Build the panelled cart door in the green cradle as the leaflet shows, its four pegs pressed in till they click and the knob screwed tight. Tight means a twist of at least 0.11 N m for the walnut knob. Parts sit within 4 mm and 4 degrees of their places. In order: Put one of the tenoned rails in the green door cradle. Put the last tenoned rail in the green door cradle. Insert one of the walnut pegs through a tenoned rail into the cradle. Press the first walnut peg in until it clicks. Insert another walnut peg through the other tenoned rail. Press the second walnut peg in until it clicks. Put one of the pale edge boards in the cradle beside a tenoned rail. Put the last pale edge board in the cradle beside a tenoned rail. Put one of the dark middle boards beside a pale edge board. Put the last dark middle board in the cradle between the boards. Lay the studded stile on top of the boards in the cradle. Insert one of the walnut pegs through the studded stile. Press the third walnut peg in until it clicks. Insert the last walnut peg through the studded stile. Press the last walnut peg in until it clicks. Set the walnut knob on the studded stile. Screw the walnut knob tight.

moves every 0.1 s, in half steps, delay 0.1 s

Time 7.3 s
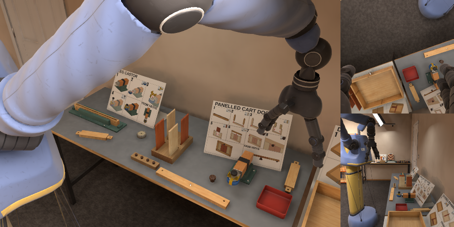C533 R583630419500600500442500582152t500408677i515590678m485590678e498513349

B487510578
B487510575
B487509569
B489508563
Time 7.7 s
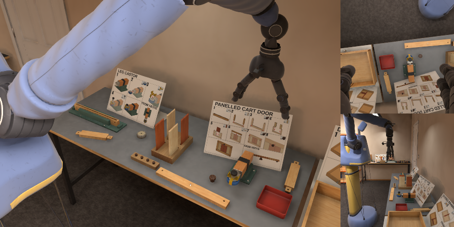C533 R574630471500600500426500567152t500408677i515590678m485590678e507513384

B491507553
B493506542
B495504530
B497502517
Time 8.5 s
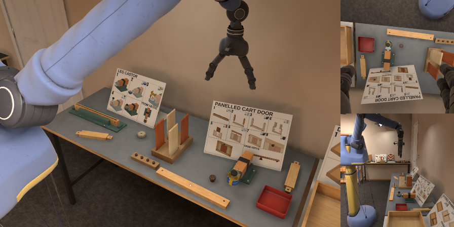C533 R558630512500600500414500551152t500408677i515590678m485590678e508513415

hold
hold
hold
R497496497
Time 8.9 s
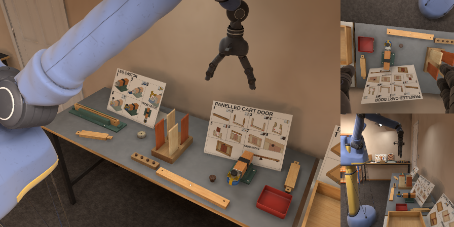C533 R557630512500600500414500551152t500408677i515590678m485590678e508513415

R498496494
R498496494502502499500
R500494492
R500494492502502501500
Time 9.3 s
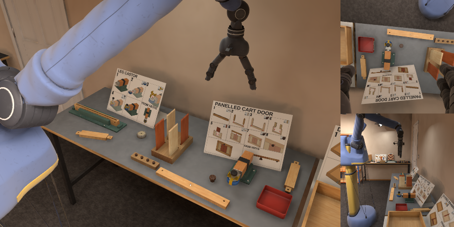C533 R558630511500600501415500552152t500408677i515590678m485590678e508514413

R499494490
R501494489502504501500
R500492487
R500492487502504501500
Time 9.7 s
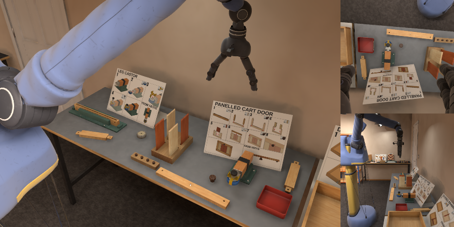C533 R559629509499600502416498554152t500408677i515590678m485590678e509514410

R502490485502506501500
R503492482502506501500
R503492482504504501500e503506482
R503494482504504501500
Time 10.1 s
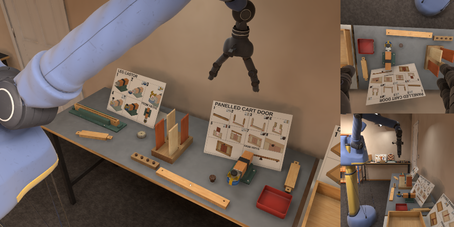C533 R560628506498600504418496557152t500408677i515590678m485590678e509516406

R503492480504506501500
R502492479505508503500
R504492478505508503500
R503494476505506503500
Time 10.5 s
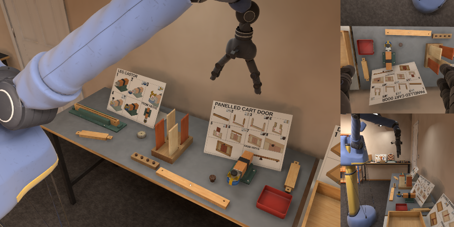C533 R561627502497600508420493560152t500408677i515590678m485590678e509517399

R501496477505506503500e505514474
R501494477506508505500e504516472
R501494477506508505500e506518469
R501496477507508504500e507522467
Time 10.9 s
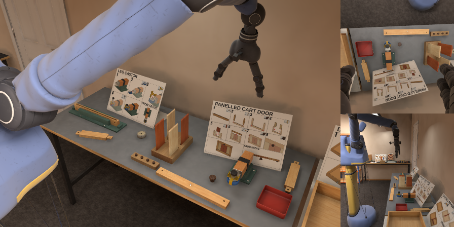C533 R563627498495599512424489564152t500408677i515590678m485590678e510520392

R501498477507508504500
R501500475507508504500
R499502475508508506500
R498500478508508506500
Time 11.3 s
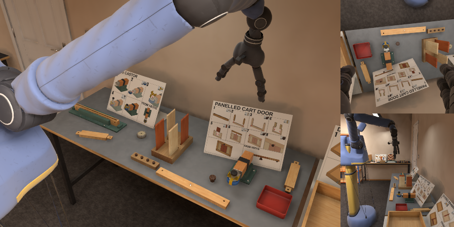C533 R564627493493598518428482567152t500408677i515590678m485590678e510524383

R498502480508508506500e506526469
R496504480506508507500
R494502481508508506500
R494506481509508508500
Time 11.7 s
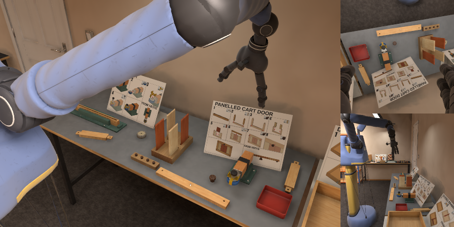C533 R564628488490596524433475570152t500408677i515590678m485590678e511530374

R495508483509506508500
R494508485509506508500e507540469
R492508488510508507500e507542467
R489510491511508509500
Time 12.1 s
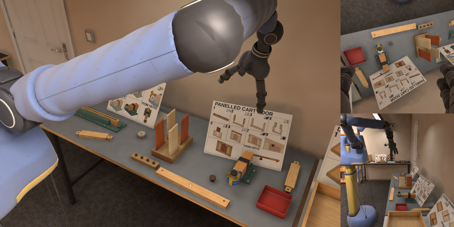C533 R564630485486594531439467572152t500408677i515590678m485590678e512538366

R488512493509506510500
R488514495509506510500
R487512500511506509500
R484512503512504511500
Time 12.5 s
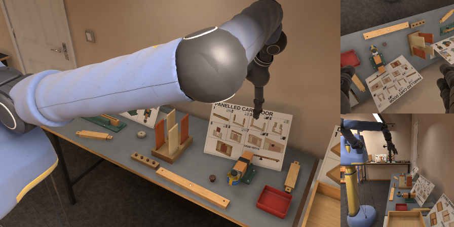C533 R562633483481590539445457572152t500408677i515590678m485590678e513549358

R480514504510504512500
R479514508510504512500
R477514513510504512500
R476514517512504511500
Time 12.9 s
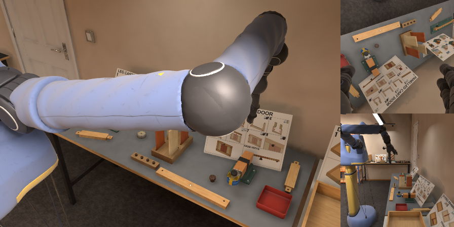C533 R559637485475585547452447570152t500408677i515590678m485590678e515561352

R475514520512502511500
R473512522512500511500
R472510527510500514500
R470510532510500514500e515566502
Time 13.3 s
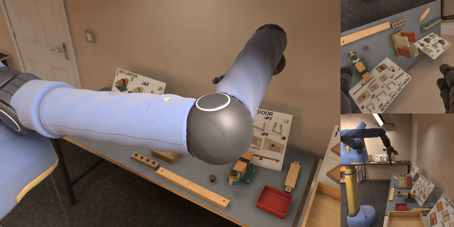C533 R555640489469578554458438566152t500408677i515590678m485590678e517573350

R466510535510500514500e516572504
R463506538512498511500e514570506
R462504542512498511500e515568514
R459502545510496514500e517564522
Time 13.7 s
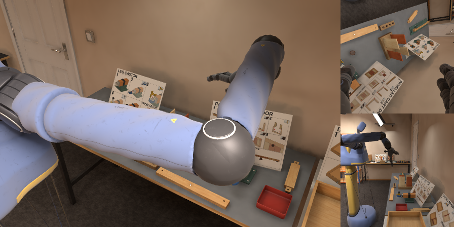C533 R547642498461570560464428560152t500408677i515590678m485590678e521590351

R458500548510496514500e518562526
R458500550510496512500e516562525
R457496552509496510500e515556529
R456496550509494510500e514554533
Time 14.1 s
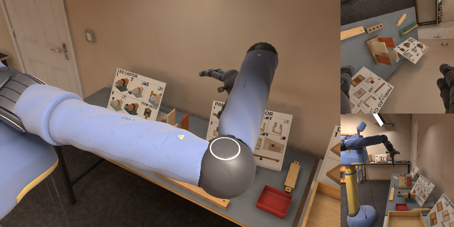C533 R540643507454562563469422554152t500408677i515590678m485590678e523600356

R453494553509494510500e515550535
R452492556507494510500e516544541
R448488557507492510500e518542547
R447484559509490508500e515544550
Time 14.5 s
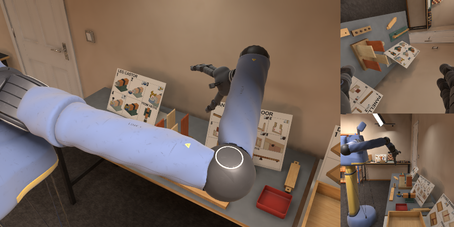C533 R531642519447555565473417549152t500408677i515590678m485590678e527611364

R445482560509492508500e517540551
R440478559507492508500e518532555
R438476560507490508500e518528559
R435472561506488507500e514524561
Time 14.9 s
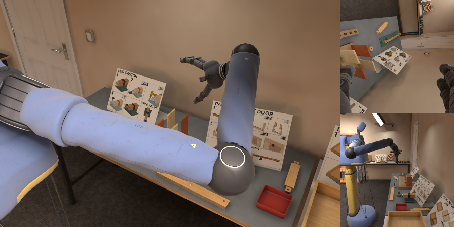C533 R520639532439548563475413543152t500408677i515590678m485590678e530619375

R434472559506488507500e514522563
R433470555506488505500e511518559
R433474549503490503500e514510561
R435480542501490502500e513502557
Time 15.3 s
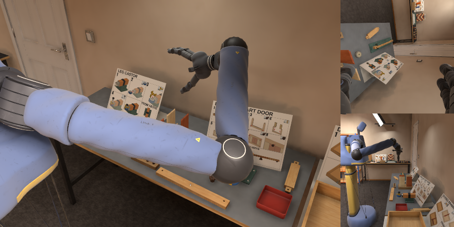C533 R504633546431543559476410537152t500408677i515590678m485590678e534624392

R438486537498488501500e510496555
R437486535498488499500e510490555
R439484533498490499500e509490553
R438484531495490497500e508486554
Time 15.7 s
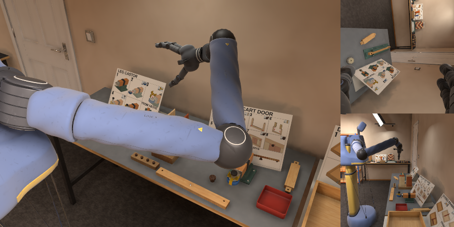C533 R493631553427543553473411536152t500408677i515590678m485590678e536623402

R438484529495488497500e506484555
R437484527497488497500e508478554
R436484525496488495500e505476553
R438484524496490493500e506472555
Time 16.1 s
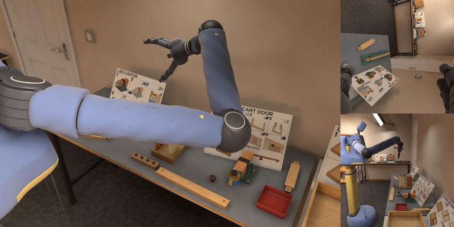C533 R481628560424546545469412536152t500408677i515590678m485590678e537620414

R440484522496490493500e503474553
R441484519494490493500e500470550
R441484518494490493500e500466550
R442484517495490491500e500460550
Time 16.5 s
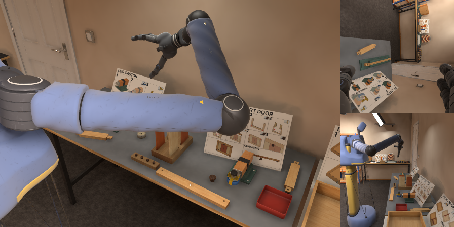C533 R468625565423551537462415537152t500408677i515590678m485590678e538614426

R446484514495490491500e500458548
R445486512495490489500e498458551
R447486511495492489500e495458545
R451486510495492489500e496454543
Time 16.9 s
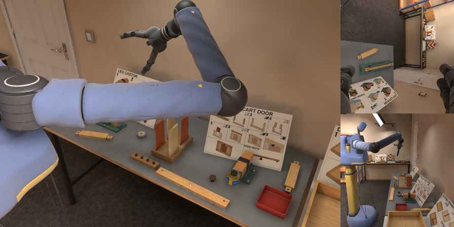C533 R457623568424557529454419537152t500408677i515590678m485590678e538605437

R454488507495492489500e493452540
R454488505494492487500e492450542
R457488504494494487500e490446536
R459490504494494487500e489448534
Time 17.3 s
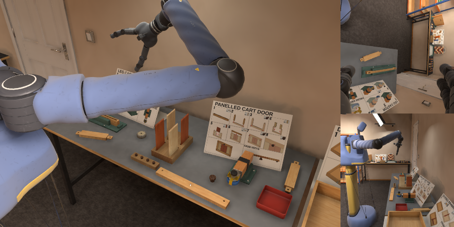C533 R446621570428565522444426537152t500408677i515590678m485590678e536592448

R463490502494494487500e487450535
R465490502494494487500e488448531
R467490501496496487500e485446527
R468492499495496485500e483444528
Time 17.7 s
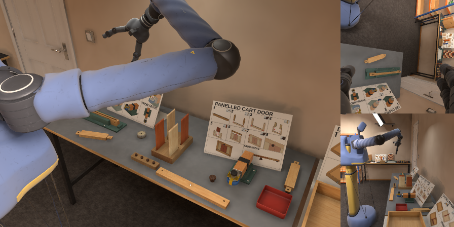C533 R440620571433572516436433538152t500408677i515590678m485590678e533580456

R472492498495496485500e483446526
R474494497494496485500e484448523
R478494496494498485500e481446522
R480492495495498485500e480444518
